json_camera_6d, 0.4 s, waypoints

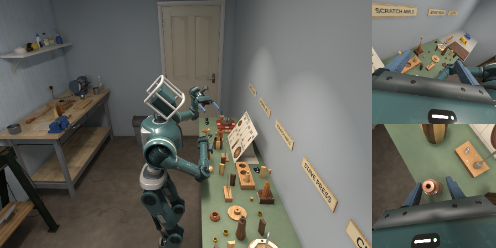R 172 216 1795, 24 47 85, 93 16 -35, 60. L 167 -96 1518, 50 66 -56, -82 16 -55, 110. Base. Camera 1076, -2 -89 -45
{"right": {"position": [0.172, 0.216, 1.795], "rotation": [0.295, -0.869, 0.398, 0.925, 0.156, -0.346], "gripper": 0.060}, "left": {"position": [0.167, -0.096, 1.518], "rotation": [0.277, -0.735, -0.619, -0.818, 0.157, -0.553], "gripper": 0.110}, "base": [0.000, 0.000, 0.000]}

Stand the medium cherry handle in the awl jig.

{"right": {"position": [0.172, 0.216, 1.795], "rotation": [0.295, -0.869, 0.398, 0.925, 0.156, -0.346], "gripper": 0.006}, "left": {"position": [0.167, -0.096, 1.518], "rotation": [0.278, -0.735, -0.619, -0.818, 0.157, -0.553], "gripper": 0.110}, "base": [0.000, 0.000, 0.000]}
